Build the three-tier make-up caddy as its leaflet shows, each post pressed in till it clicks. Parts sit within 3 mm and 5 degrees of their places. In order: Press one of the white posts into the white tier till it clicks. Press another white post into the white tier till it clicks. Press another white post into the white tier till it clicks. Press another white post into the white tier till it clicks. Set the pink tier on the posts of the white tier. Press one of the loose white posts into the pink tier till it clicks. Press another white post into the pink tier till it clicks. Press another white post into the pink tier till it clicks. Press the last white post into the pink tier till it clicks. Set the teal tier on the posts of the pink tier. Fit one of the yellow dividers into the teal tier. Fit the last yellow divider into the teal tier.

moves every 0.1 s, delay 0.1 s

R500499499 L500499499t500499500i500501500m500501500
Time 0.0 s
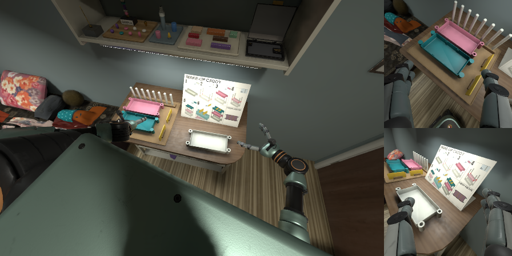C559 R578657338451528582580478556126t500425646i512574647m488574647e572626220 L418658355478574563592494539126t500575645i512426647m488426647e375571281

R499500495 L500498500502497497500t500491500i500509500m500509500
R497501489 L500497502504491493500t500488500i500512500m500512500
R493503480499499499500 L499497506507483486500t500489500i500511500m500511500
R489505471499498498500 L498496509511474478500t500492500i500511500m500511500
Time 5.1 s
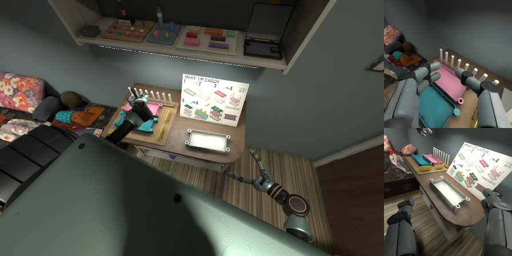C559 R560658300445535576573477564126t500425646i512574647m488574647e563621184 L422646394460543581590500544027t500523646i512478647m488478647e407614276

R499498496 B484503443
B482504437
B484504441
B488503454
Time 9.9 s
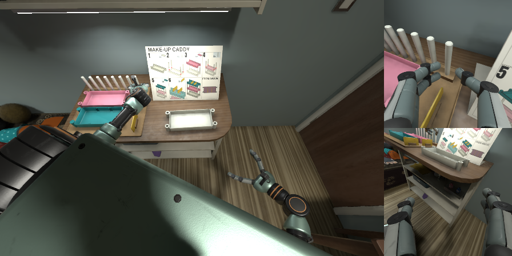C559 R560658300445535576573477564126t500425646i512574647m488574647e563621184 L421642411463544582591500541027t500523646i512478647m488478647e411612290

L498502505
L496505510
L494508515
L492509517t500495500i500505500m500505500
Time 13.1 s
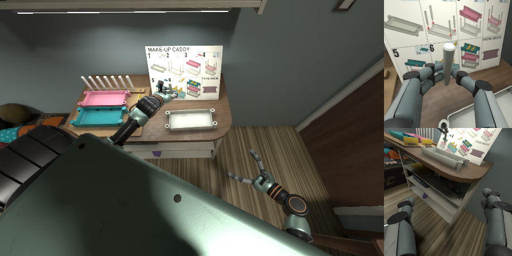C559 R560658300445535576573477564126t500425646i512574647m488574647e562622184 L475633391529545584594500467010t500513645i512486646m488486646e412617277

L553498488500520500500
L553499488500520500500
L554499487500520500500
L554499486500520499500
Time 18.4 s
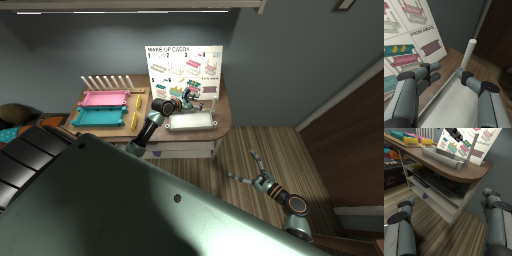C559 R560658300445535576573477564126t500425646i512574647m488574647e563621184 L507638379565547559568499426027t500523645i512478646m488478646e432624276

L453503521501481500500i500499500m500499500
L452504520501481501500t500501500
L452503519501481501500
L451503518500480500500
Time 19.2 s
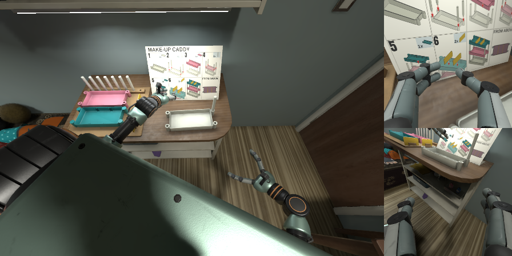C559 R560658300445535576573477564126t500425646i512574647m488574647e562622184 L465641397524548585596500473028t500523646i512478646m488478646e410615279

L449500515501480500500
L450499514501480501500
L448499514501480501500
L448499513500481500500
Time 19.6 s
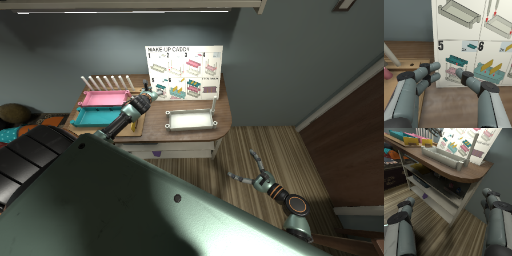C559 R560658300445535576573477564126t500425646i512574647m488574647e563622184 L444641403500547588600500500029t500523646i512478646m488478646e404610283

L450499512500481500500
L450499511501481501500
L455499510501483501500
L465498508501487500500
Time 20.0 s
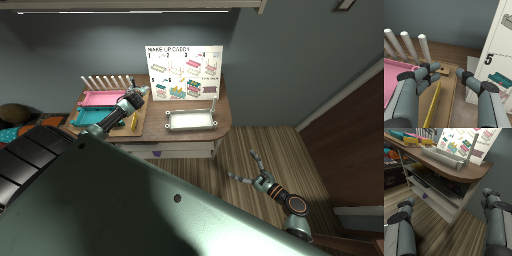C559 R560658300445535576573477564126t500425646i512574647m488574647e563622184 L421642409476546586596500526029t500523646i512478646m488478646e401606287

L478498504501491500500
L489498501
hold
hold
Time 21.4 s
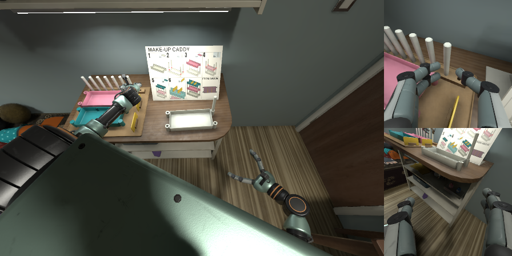C559 R560658300445535576573477564126t500425646i512574647m488574647e563622184 L410642412464545582592500540029t500523646i512478646m488478646e402606291

L492510517t500495500i500503501m500503501
L492509516i500504501m500504501
L494507512t500495500i500505500m500505500
L497502506t500495500i500506500m500506500
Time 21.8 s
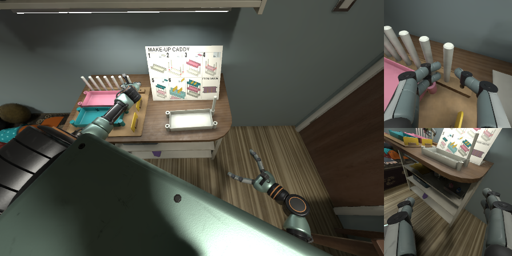C559 R560658300445535576573477564126t500425646i512574647m488574647e563621184 L407646419464545581591500540023t500520646i512480647m488480647e407607295

Lt500495500i500506500m500506500
Lt500495500i500506500m500506500
L500499498t500495500i500506500m500506500
Lt500497499i500503499m500503499
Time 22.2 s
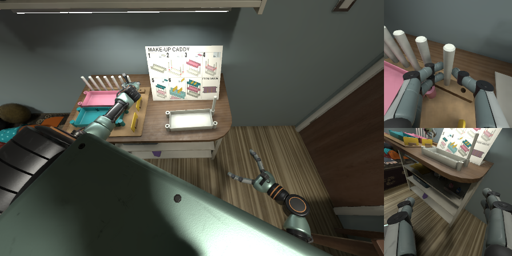C559 R560658300445535576573477564126t500425646i512574647m488574647e563621184 L406647421464545582592500540013t500515646i512486647m488485647e409608297

Lt500492496i500505497m500506497
Lt500488494i500508496m500509496
Lt500487494i500509496m500509496
L500498499
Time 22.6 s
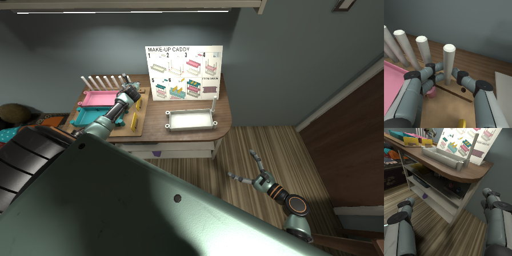C559 R560658300445535576573477564126t500425646i512574647m488574647e563621184 L406647421464545582592500540010t500514645i512487647m488487647e409608297

L500492499m500510496
L501484499
L503477498500501500500
L507474494500503500500
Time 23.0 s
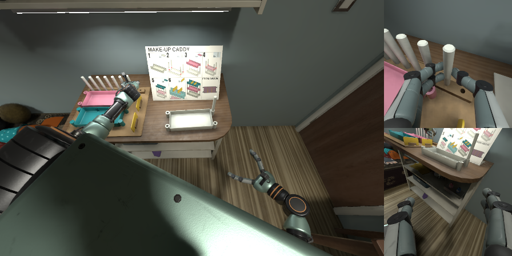C559 R560658300445535576573477564126t500425646i512574647m488574647e563621184 L406645421464545582592500540010t500514645i512487646m488487647e407607297

L520476486500508500500
L533479478499513500500
L542483473499517500500
L545486473500519500500
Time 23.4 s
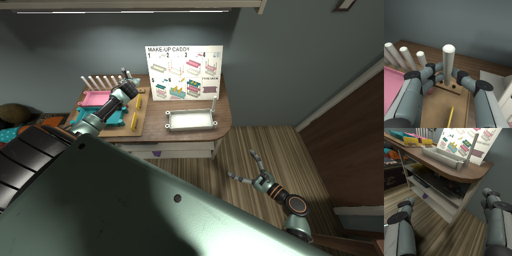C559 R560658300445535576573477564126t500425646i512574647m488574647e563621184 L414635416473546585595500530010t500514645i512487646m488487647e399602293

L547490473500519500500
L547493474499519500500
L548494474499519499500
L548495474500520499500
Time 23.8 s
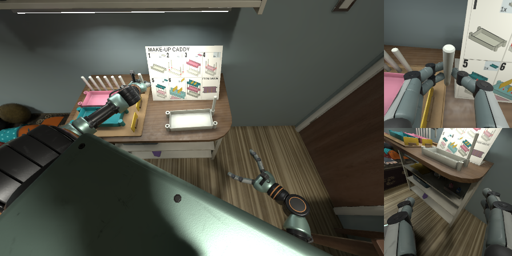C559 R560658300445535576573477564126t500425646i512574647m488574647e563622184 L434631405496547588600501504010t500514645i512487646m488487647e392597288

L547496475500519500500
L547497475499519500500
L548498476499519500500
L547499476500519500500
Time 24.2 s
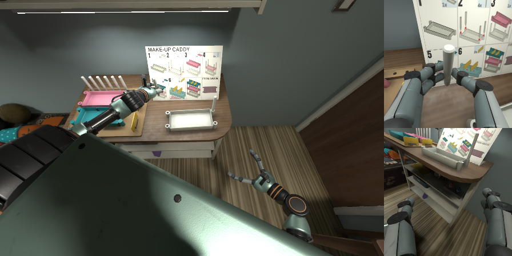C559 R560658300445535576573477564126t500425646i512574647m488574647e563622184 L455630395521547586597500476010t500514645i512487646m488487647e392599284

L548499477500519500500
L549499476500520499500
L549500477500520499500
L549501476500519500500
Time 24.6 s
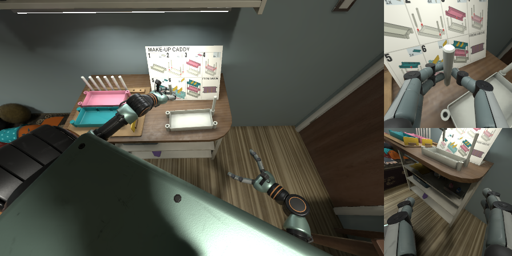C559 R560658300445535576573477564126t500425646i512574647m488574647e563622184 L475630385543547577587500451010t500514645i512487646m488487647e399607280

L549501476500519500500
L548501477500519500500
L549501476500520500500
L547502476500520500500
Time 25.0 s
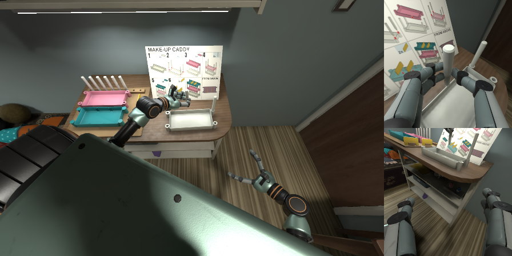C559 R560658300445535576573477564126t500425646i512574647m488574647e562622184 L496631376562547563571500430010t500514645i512487646m488487647e415618275

L548502475500520499500
L547502475500519499500
L544502475500519499500
L540502475500518499500
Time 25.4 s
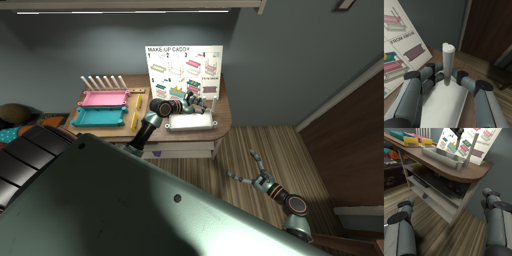C559 R560658300445535576574477564126t500425646i512574647m488574647e562622184 L517632365577546544549500413010t500514645i512487646m488487647e434625273

L531501480500514499500
L520500486500509500500
L508499492500504500500
hold
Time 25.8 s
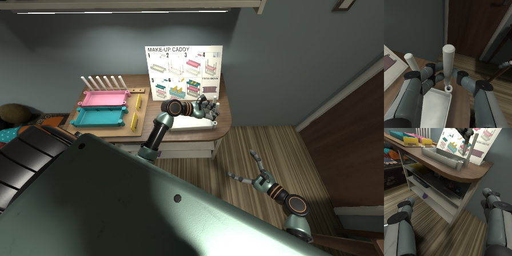C559 R559658300445535576574477564126t500425646i512574647m488574647e562621184 L531633357585546527531500405010t500514645i512487646m488487647e447627272

hold
hold
hold
hold
L499500500
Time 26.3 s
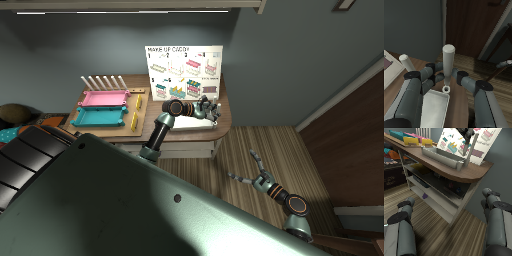C559 R560658300445535576573477564126t500425646i512574647m488574647e562621184 L531633356585546526530500405010t500514645i512487646m488487647e448627272

hold
hold
hold
L499505499501500501500
L499512498501500503500
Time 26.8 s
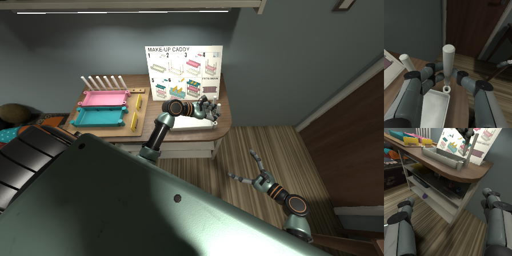C559 R560658300445535576573477564126t500425646i512574647m488574647e562621184 L531633356585546526530500405010t500514645i512487646m488487647e448627272

L500514498
L500513498500500502500
L499511499
L499510499
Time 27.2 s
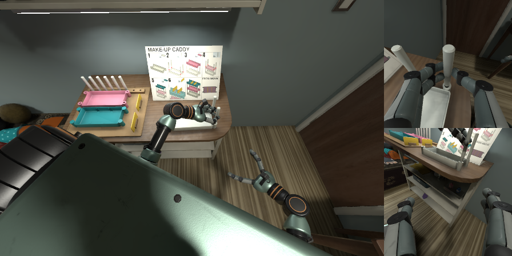C559 R560658300445535576573477564126t500425646i512574647m488574647e562621184 L531639356583548527530501405010t500514645i512487646m488487647e449627270

L499510500
L499511500
L499510499
L499510499
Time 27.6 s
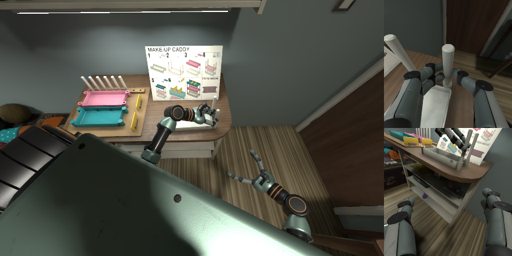C559 R560658300445535576573477564126t500425646i512574647m488574647e562622184 L531643356584548527530501405010t500514645i512487646m488487646e449627270

L499510499
hold
hold
L499503500t500494498i500504499m500505499
L499498499t500499500i500500501m500500501
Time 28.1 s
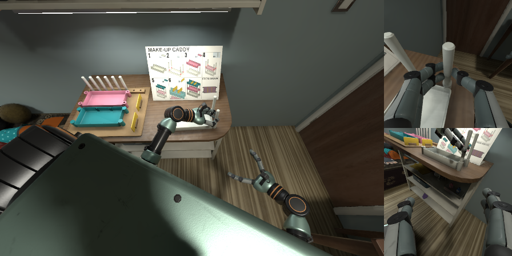C559 R560658301445535576573477564126t500425646i512574647m488574647e562622185 L531644357584547527530502405009t500514645i512487646m488487646e449627270

L499498500t500501500i500499500m500499500
L499498500t500503499i500498499m500498499
Lt500504499i500496499m500496499
Lt500508500i500492500m500492500
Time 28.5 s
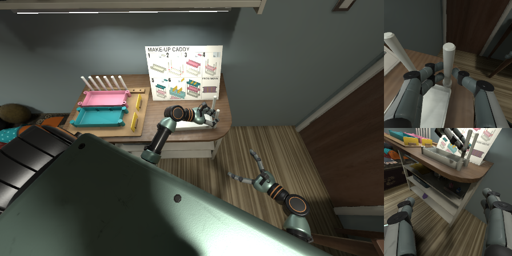C559 R560658300445535576574477564126t500425646i512574647m488574647e562622184 L531644356583548527530501405014t500516645i512485647m488485647e448627270

Lt500508500i500492500m500492500
Li500494500
L500499499t500503500m500497500
hold
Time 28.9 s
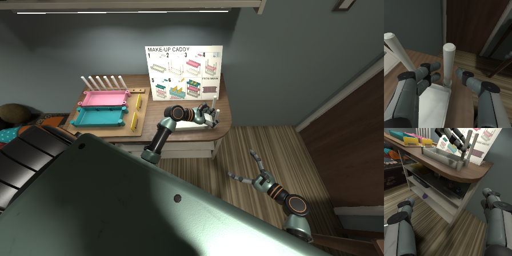C559 R560658300445535576573477564126t500425646i512574647m488574647e562622184 L531644356583548527530501405029t500524645i512478647m488478646e448627270

L496496498
L490491496
L482487495
L474484495
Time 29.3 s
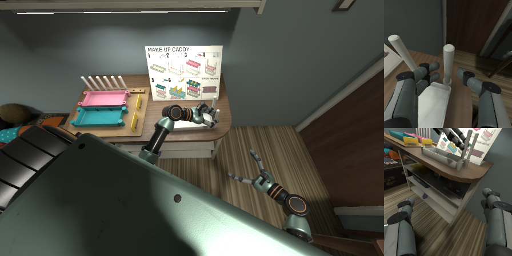C559 R559658300445535576573477564126t500425646i512574647m488574647e562621184 L528641355583548527530501405032t500525645i512476647m488477646e446627269

L465487501500499499500t500499500i500501500m500501500
L457495513500497499500t500495499i500504499m500504499
L453503522500496499500t500499500i500501500m500501500
L451506526500496499500t500495499i500504499m500504499
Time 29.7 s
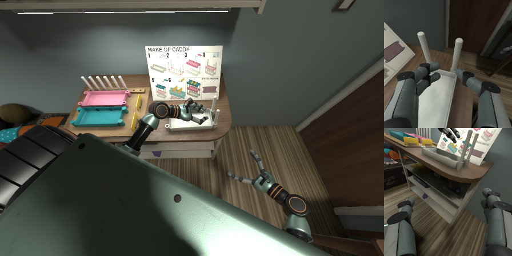C559 R560658300445535576573477564126t500425646i512574647m488574647e562622184 L513638358583548529532501405027t500523645i512478646m488478646e428624273

L451505525501496499500t500499500i500501500m500501500
L450503523501495499500t500501501i500500501m500499501
L450502521500494500500m500498501
L449500522500494500500
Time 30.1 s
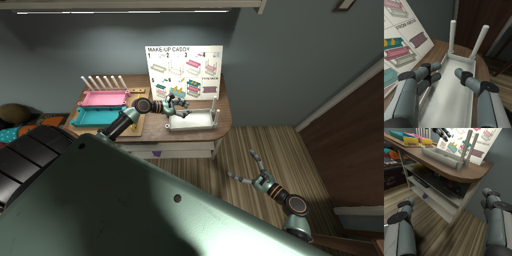C559 R560658300445535576573477564126t500425646i512574647m488574647e563622184 L492640369581547534538501408026t500522645i512479647m488479646e405611281

L451499521501493499500
L452499520501492499500
L459499517500492500500
L472498512500494500500
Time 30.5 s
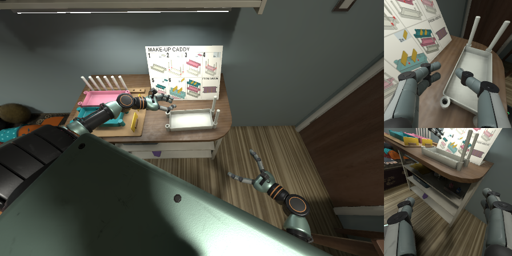C559 R560658300445535576573477564126t500425646i512574647m488574647e563622184 L471640378578547542547501412028t500523646i512478647m488478647e389595285

L484498506500496500500
hold
L499499499
hold
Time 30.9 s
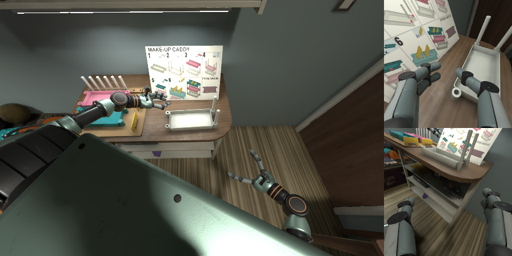C559 R560658300445535576573477564126t500425646i512574647m488574647e563622184 L465640381576547546551501414028t500523646i512478647m488478647e385588287

hold
hold
hold
L502499498
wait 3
B499503500
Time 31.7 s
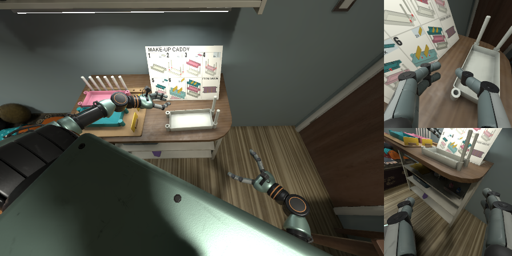C559 R560658300445535576573477564126t500425646i512574647m488574647e563622184 L466640380576547546552501414028t500523646i512478647m488478647e385589287

B497511501
B493523502
B490535504
B486546505
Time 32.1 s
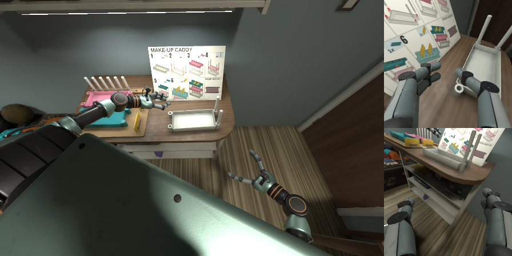C559 R559658300445534576574477564126t500425646i512574647m488574647e562621184 L465640380575547546552501414028t500523646i512478647m488478647e385589287

B484554506
B482559506
B481562506
B480564506
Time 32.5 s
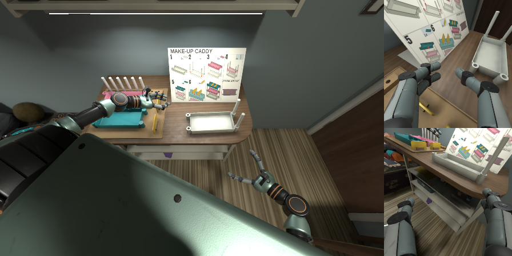C559 R560658300445535576573477564126t500425646i512574647m488574647e566621183 L466640380576547546552501414028t500523646i512478647m488478647e389589286

B481562507
B483556506
B485550505
B488540504
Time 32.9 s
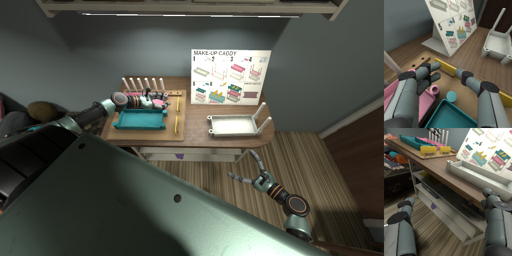C559 R560658300445535576573477564126t500425646i512574647m488574647e567622183 L466640380576546546551500414028t500523646i512478647m488478647e389589286

B491529503
B495517502
B498507501
R502500499
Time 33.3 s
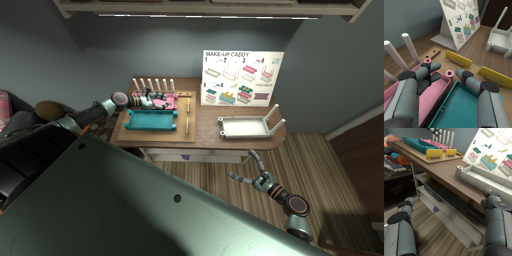C559 R561658300445535576573477564126t500425646i512574647m488574647e564621184 L466640380576546546551501414028t500523646i512478647m488478647e387589287

hold
hold
hold
R499499499 L492500504
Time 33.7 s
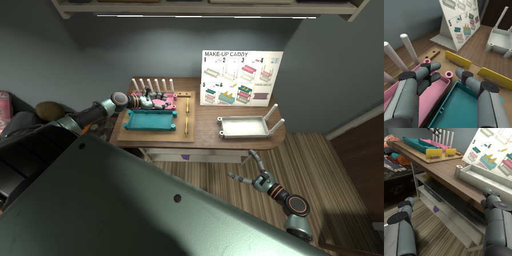C559 R560658300445535576573477564126t500425646i512574647m488574647e562621184 L465640380576547546552501414028t500523646i512478647m488478647e385589287

L485501509500499500500
L473502515
L463502520500498500500
L454502523500497500500
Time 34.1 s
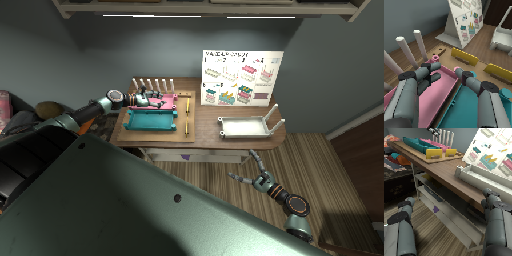C559 R560658300445535576573477564126t500425646i512574647m488574647e563621184 L457641385575547547552500415028t500523646i512478647m488478647e385587288

L451502522500497500500
L449502520500497500500
L448501518501496500500
L448500517501494499500
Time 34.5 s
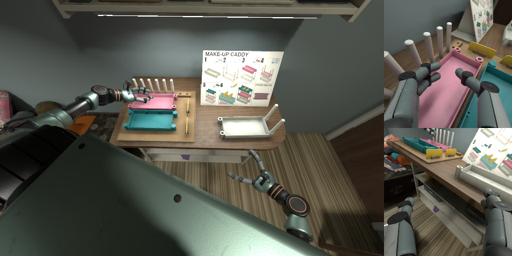C559 R560658300445535576573477564126t500425646i512574647m488574647e563621184 L436642395573547550556500417028t500523646i512478647m488478647e385585292

L449500517500493499500
L452499518500491500500
L456498519501490500500
L468497516501491500500
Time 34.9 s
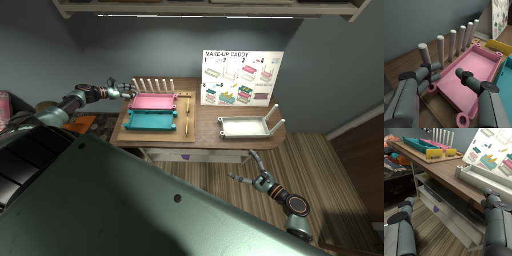C559 R560658300445535576573477564126t500425646i512574647m488574647e563621184 L415643402568546557565500424028t500523646i512478647m488478647e387585296

L480497512500493500500
L492498506
hold
L500499499
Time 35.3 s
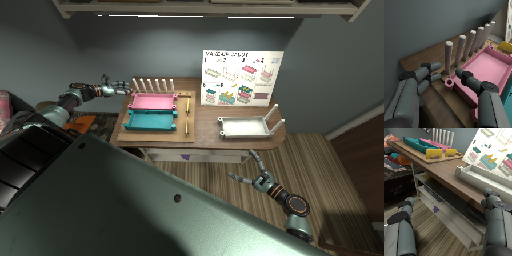C559 R560658300445535576573477564126t500425646i512574647m488574647e563621184 L407642407563545563570500429028t500523646i512478647m488478647e389586299

hold
L501499500
L505501503
L510503507
L514506511
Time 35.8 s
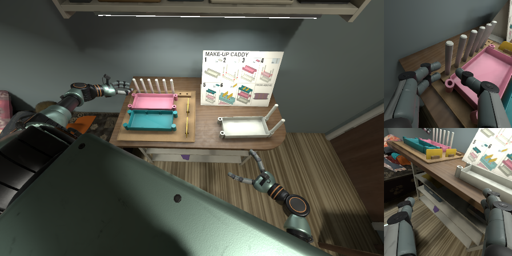C559 R560658300445535576573477564126t500425646i512574647m488574647e563621184 L408643408563546563570500429028t500523646i512478647m488478647e391587300

L515508513t500496500i500505500m500504500
L514508512t500495500i500506500m500505500
L511506509t500495500i500506500m500505500
L506502504t500495500i500506500m500505500
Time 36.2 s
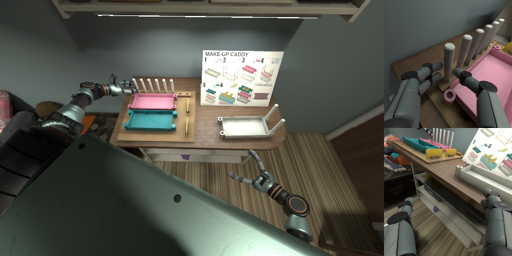C559 R560658300445535576573477564126t500425646i512574647m488574647e563621183 L414647414563545563570500429020t500519646i512483647m488482647e398592305

Lt500495500i500506500m500505500
Lt500495500i500506500m500505500
Lt500499500i500502499m500505500
Lt500497498i500504498m500502499
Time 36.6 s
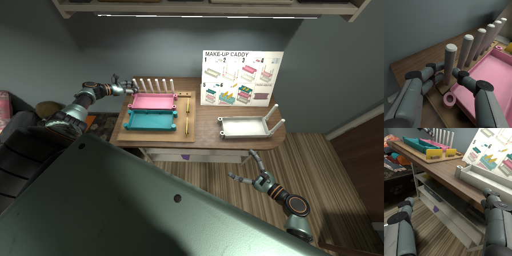C559 R560658300445535576573477564126t500425646i512574647m488574647e563621184 L415647415563545563570500429012t500516646i512487648m488486647e400593307

L501499499t500492497i500507497m500505498
Lt500487494i500510496m500507496
Lt500487494i500510496m500508496
L500497499t500487495m500508497
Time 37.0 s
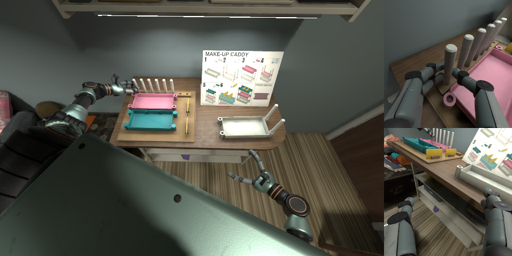C559 R560658300445535576573477564126t500425646i512574647m488574647e563621184 L415647415563546563570500429010t500515645i512488647m488487646e400593307

L500491499i500510496m500509497
L500483499t500488496
L501475497
L504470493501503500500
